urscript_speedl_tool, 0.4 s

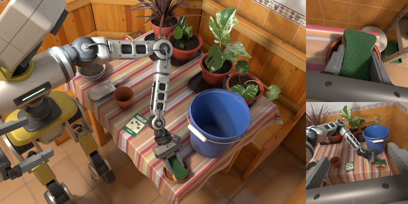R -267 539 311, 70 27 66, 69 -6 -72, 110. L 106 1037 457, 41 66 -63, -84 0 -54, 44. Camera 1077, 1 79 61, 100 -1 0

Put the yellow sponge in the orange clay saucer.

speedl(in_tool([0.000, 0.000, 0.000, 0.00, 0.00, 0.00]), a=5) # right
rq_move(0) # right
speedl(in_tool([-0.002, 0.000, 0.000, 0.00, 0.00, 0.00]), a=5) # left
rq_move(79) # left
